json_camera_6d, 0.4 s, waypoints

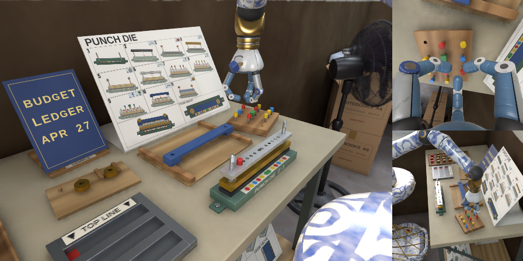R 142 -88 736, 2 90 43, -49 -37 79, 22, tips 0 -19 132, 16 9 132, -16 10 132. Base. Camera 1126, -2 -90 -44
{"arm": {"position": [0.142, -0.088, 0.736], "rotation": [-0.873, 0.224, -0.433, -0.487, -0.368, 0.792], "gripper": 0.022, "thumb": [0.000, -0.019, 0.132], "index": [0.016, 0.009, 0.132], "middle": [-0.016, 0.010, 0.132]}, "base": [0.000, 0.000, 0.000]}

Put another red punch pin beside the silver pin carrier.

{"arm": {"position": [0.148, -0.089, 0.772], "rotation": [-0.874, 0.226, -0.431, -0.487, -0.382, 0.786], "gripper": 0.021, "thumb": [0.000, -0.019, 0.132], "index": [0.016, 0.009, 0.132], "middle": [-0.016, 0.010, 0.132]}, "base": [0.000, 0.000, 0.000]}
